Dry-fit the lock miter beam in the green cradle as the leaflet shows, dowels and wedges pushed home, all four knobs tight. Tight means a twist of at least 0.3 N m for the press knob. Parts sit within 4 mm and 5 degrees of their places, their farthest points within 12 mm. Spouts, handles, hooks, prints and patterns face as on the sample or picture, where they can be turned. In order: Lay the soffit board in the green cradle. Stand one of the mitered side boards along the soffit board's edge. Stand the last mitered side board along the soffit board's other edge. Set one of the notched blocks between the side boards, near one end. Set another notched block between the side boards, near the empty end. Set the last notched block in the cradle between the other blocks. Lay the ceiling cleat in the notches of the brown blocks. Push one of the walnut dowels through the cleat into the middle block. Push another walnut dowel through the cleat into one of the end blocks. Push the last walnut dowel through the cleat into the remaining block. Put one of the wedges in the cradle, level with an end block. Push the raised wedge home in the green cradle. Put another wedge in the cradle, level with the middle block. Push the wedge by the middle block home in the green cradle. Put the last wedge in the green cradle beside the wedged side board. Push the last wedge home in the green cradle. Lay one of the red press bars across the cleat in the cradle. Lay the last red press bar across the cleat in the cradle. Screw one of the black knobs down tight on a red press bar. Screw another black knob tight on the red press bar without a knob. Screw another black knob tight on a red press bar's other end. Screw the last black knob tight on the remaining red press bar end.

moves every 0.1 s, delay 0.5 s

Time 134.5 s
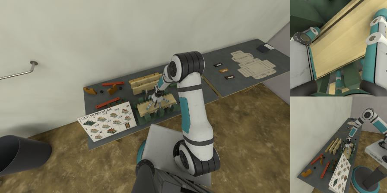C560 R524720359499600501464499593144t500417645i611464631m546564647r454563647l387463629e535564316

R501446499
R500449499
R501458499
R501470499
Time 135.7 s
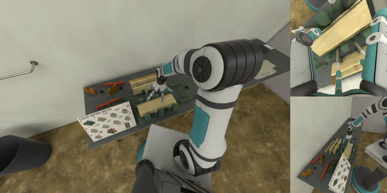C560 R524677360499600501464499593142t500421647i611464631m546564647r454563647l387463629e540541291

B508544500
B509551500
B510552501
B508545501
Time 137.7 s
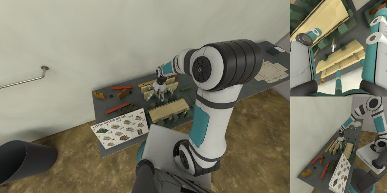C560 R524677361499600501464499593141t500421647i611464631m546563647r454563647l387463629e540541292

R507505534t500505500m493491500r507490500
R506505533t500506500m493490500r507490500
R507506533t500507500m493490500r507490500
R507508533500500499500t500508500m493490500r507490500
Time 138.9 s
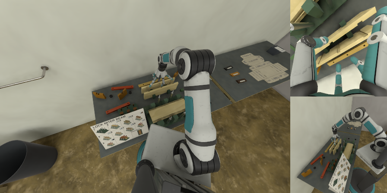C560 R531686402500600500464500593075t500447647i613464629m525534647r475533647l387463629e542568319

R501508499t500509497i499500501m494492497r506492497l502501502
Rt500502500i500500499m499499500r501499500l501500500
R500499499500500500500t500503499m499498499r501498499
Rt500510496i499500501m495493497r505494497l502501502
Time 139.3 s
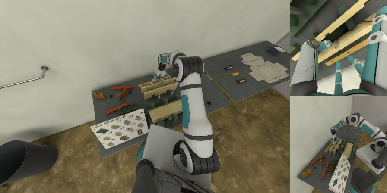C560 R533697411500600500464500593055t500461647i613464629m520527647r480527647l387463629e542580326

Rt500500501i502499498m501502501r499502501l499500499
R501500498t500501500m500500501r500500501l499500500
R501507499t500496502i503499497m504505502r496505502
R501514499t500499501i503499497m502503501
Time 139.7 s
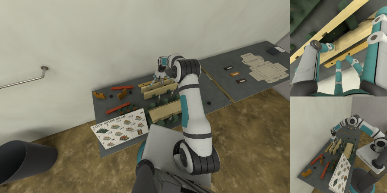C560 R533701412500600500464500593043t500468646i611464631m517523646r484522646l388463630e542581327

R501517499
R501515499
R501513499
R500509499
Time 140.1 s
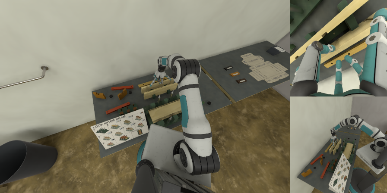C560 R533701412500600500464500593041t500470646i610464631m516522646r484522646l388463629e542582327

R500505498
hold
hold
R501498499
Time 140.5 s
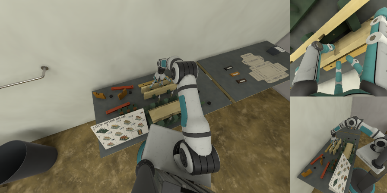C560 R533709412500600500464500593046t500469647i611464631m518525647r482525646l387463629e542587329

Rt500502500m499499500r501499500
Rt500505500m497496500r503496500
Rt500505500
Rt500505500m497496500r503496500
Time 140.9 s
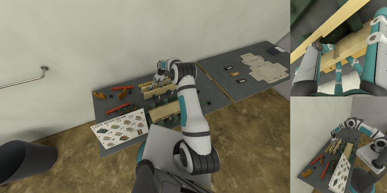C560 R533710412500600500464500593046t500469647i611464631m518525647r482525646l387463629e542588329

Rt500505500m497496500r503496500
Rt500505500m497496500r503496500
Rt500505500m497496500r503496500
Rt500505500m497496500r503496500
Rt500505500m497496500r503496500
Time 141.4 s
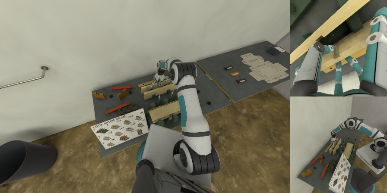C560 R533710412500600500464500593037t500474647i611464631m515521647r484522646l387463629e542588329

Rt500505500m497496500r503496500
Rt500505500m497495500r503496500
Rt500505500i501500499m497495500r503496500
Rt500505500m497495500r503496500
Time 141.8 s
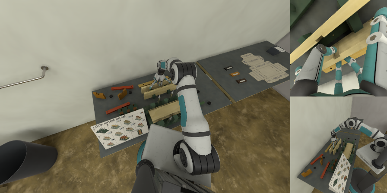C560 R533710412500600500464500593026t500480647i611464631m512517647r487517647l387463629e542588329

Rm499499499r501499500
Rt500511493i501500499m493490493r506491494l501501501
Rt500522484i498501501m487482485r512483486l504501504
R501498499t500529476i495501504m483476479r516477479l506502505
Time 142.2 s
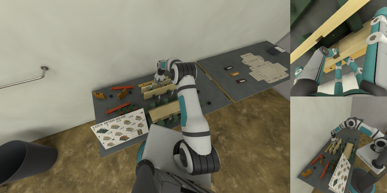C560 R533710412500600500464500593015t500486647i611464631m509513647r490513647l387463629e542588329

R501490499i494502505r515478481l506502505
R501482499i495501504m485476481r514478482l506502505
R500473499t500527479i497501502m486476481l506502505
R501469497i498501501r513477482l506502505
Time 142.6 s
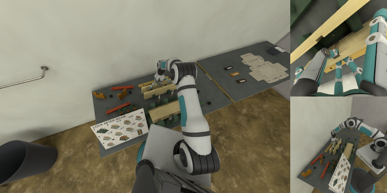C560 R533711412500600500464500593010t500489646i608465634m507512646r493512646l389464631e542588329

R502460493l506502504
R504455487i497501502
R507455478i495502503l502501501
R510459468i494502503l504501502
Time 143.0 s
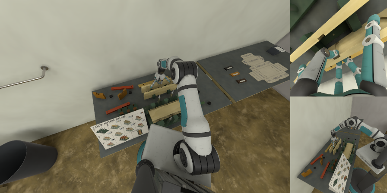C560 R533705411500600500464500593009t500489645i601467639m507512646r493512646l395466636e542584327

R511461463499500500500i496501502m487476481l505502503
R511462462i496501502l505502503
R511464462i496501502m487475481r512477482l505502502
R512465461
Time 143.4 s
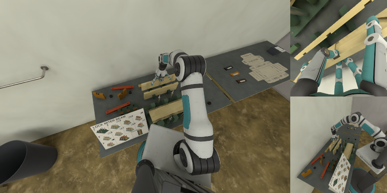C560 R534688406500600500464500593009t500489645i598468641m507512646r493512646l401468640e543570320

R512465460i497501501l503501501
R512466459i498501501l503501501
R513470457
R513477455498500500500
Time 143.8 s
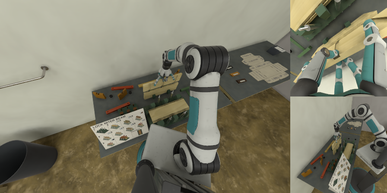C560 R539673391500600500464500593009t500489645i593470644m507511646r493512646l407470643e546552307

R513493455
R513511458
R511529467
R507541477
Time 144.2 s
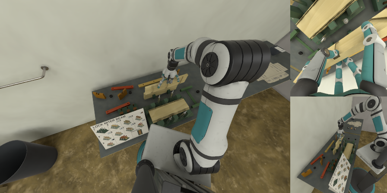C560 R544659374500600500464500593009t500489645i590471645m507511646r493511646l410471644e548539289

R504548487m488475481
R503549492r511476483
R502546496500500499500
R501541497
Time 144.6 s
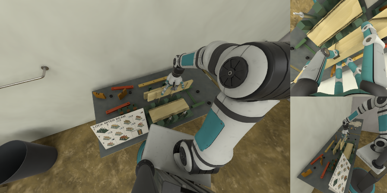C560 R549663358500600499464501593009t500489646i589471645m507511646r493511646l411471645e550535281

R500530498
R501519498
R501508499m489474481r511476482
hold
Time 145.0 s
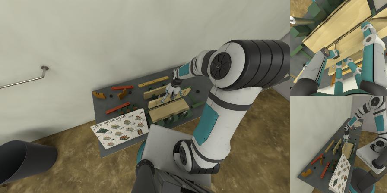C560 R550684354501600498464502593009t500489646i589471645m507511646r493511646l411471645e550541292

hold
hold
hold
R500499501500500502500
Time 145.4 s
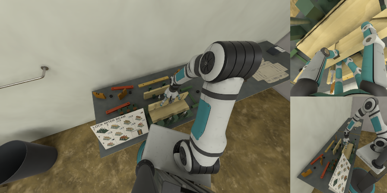C560 R550695353501600498464502593009t500489646i589471645m507511646r493511646l411471645e550546299

R499500503500500503500
R499502503
R499503501500501501500
R500503500m489474481r510476482
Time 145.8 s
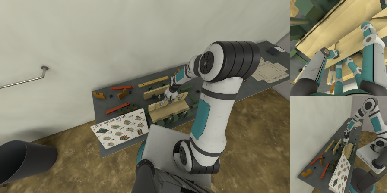C560 R550694354501600498464502593009t500489646i589471645m507511646r493511646l411471645e550546299

R502502500
R503501500
R502501500
R501501499
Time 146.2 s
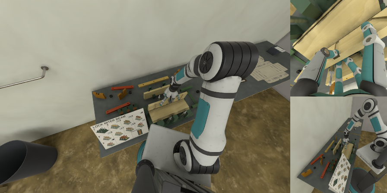C560 R549696355498600498465501594009t500489646i589471645m507511646r493511646l411471645e550547301

R500502499501500500500
R500503499501500499500t500528478m490474481r509476483
R500504499
R500504499
